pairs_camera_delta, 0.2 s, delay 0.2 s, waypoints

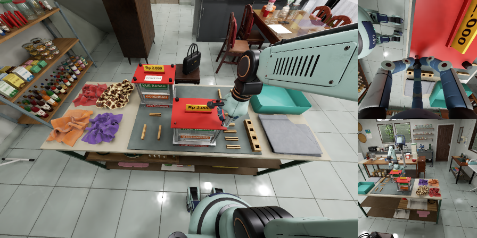R 195 7 505, 0 55 84, 39 -77 51, 14, tips 0 -15 146, 13 7 146, -13 8 146. Base. Camera 1507, 0 -55 -84

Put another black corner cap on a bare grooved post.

position x=+0 y=+11 z=+17 rotation rx=+0.1 ry=-0.4 rz=-0.6 grip=-14 thumb thumb_x=+0 thumb_y=+4 thumb_z=-2 index index_x=-7 index_y=-4 index_z=-4 middle middle_x=+6 middle_y=-4 middle_z=-3 | base forward=+0 left=+0 turn_left=+0.0
